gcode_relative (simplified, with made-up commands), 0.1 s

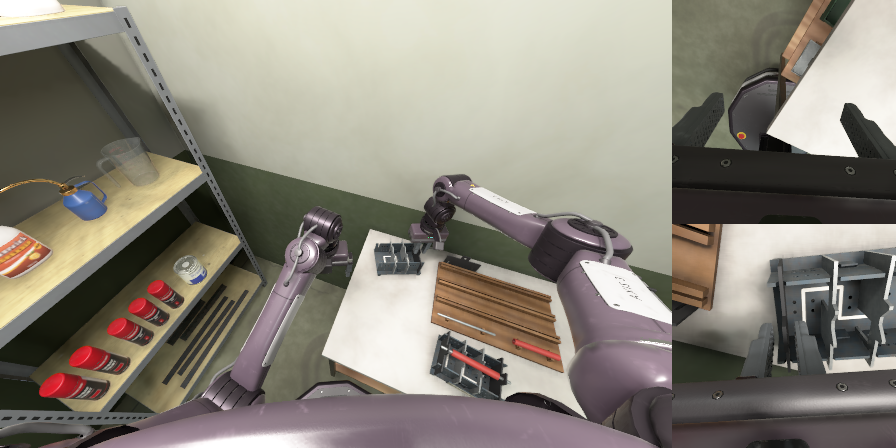R 570 -336 781, 0 -1 -100, 6 100 -1, 19. L 444 1 883, 0 0 -100, 0 -100 0, 110. Base. Camera 134 -7 1452, 65 -4 -76, -6 -100 0

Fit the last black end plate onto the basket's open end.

T1 G91 G1 X-2.1 Y-7.0 Z11.8 A0.0 B0.0 C2.2 S21.8
